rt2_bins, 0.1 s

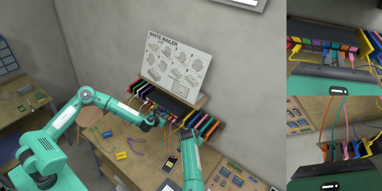R 770 -307 277, 66 1 -75, -1 100 0, 7. L 781 -67 274, 91 1 -41, 1 -100 0, 15. Base. Camera 72 -541 1256, 52 50 -69, 69 -73 -1

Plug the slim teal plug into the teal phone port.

0 127 129 128 128 128 128 255 128 128 128 128 128 128 254 128 128 128
